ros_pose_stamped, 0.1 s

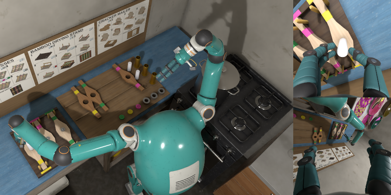R 182 37 636, 0 67 -75, -64 58 51, 126, tips 0 -75 146, 12 74 147, -12 74 147. L 299 708 121, -2 -2 -100, 30 95 -3, 32, tips 0 25 146, 12 -25 147, -12 -24 147. Base. Camera -447 534 1600, 46 -32 -83, -39 -91 13
right_pose: {position: {x: 0.1817, y: 0.0369, z: 0.6358}, orientation: {x: -0.317, y: 0.879, z: 0.335, w: 0.122}}
right_gripper: {position: 0.1261}
right_thumb: {thumb_x: 0.0000, thumb_y: -0.0749, thumb_z: 0.1456}
right_index: {index_x: 0.0115, index_y: 0.0737, index_z: 0.1467}
right_middle: {middle_x: -0.0115, middle_y: 0.0737, middle_z: 0.1467}
left_pose: {position: {x: 0.2992, y: 0.7077, z: 0.1205}, orientation: {x: -0.154, y: -0.988, z: 0.012, w: 0.010}}
left_gripper: {position: 0.0320}
left_thumb: {thumb_x: 0.0000, thumb_y: 0.0248, thumb_z: 0.1457}
left_index: {index_x: 0.0115, index_y: -0.0245, index_z: 0.1468}
left_middle: {middle_x: -0.0115, middle_y: -0.0240, middle_z: 0.1470}
base: {forward: 0.0000, left: 0.0000, turn_left: 0.000}

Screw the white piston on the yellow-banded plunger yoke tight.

right_pose: {position: {x: 0.1816, y: 0.0370, z: 0.6358}, orientation: {x: -0.317, y: 0.879, z: 0.335, w: 0.122}}
right_index: {index_x: 0.0115, index_y: 0.0736, index_z: 0.1468}
right_middle: {middle_x: -0.0115, middle_y: 0.0736, middle_z: 0.1468}
left_pose: {position: {x: 0.2993, y: 0.7076, z: 0.1195}, orientation: {x: 0.098, y: -0.995, z: 0.014, w: 0.007}}
left_thumb: {thumb_x: 0.0000, thumb_y: 0.0247, thumb_z: 0.1457}
left_index: {index_x: 0.0115, index_y: -0.0244, index_z: 0.1467}
left_middle: {middle_x: -0.0115, middle_y: -0.0241, middle_z: 0.1470}
